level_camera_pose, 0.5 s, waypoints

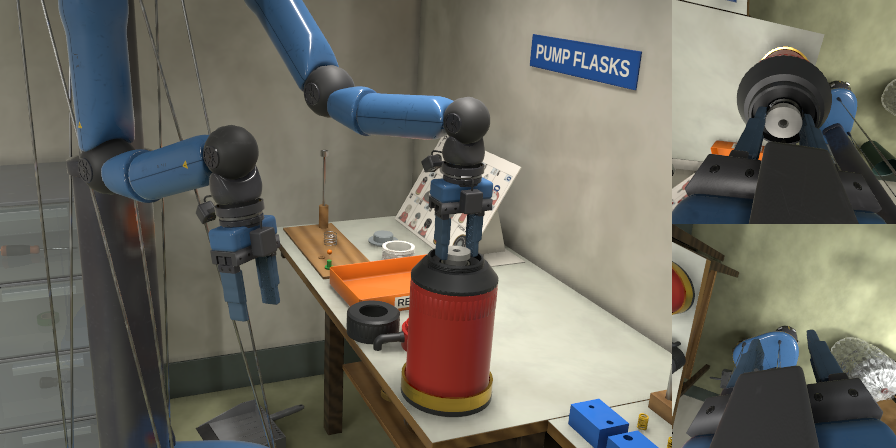R -111 471 996, 14 99 -10, -57 0 -82, 60. L 215 461 1203, 0 100 0, -95 0 -33, 47. Base. Camera 735, 1 33 94, 100 -2 0
R472618499514599490443500418060 L554615551500600500405500467047 B500500500

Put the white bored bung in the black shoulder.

L554617551500600500405500467035
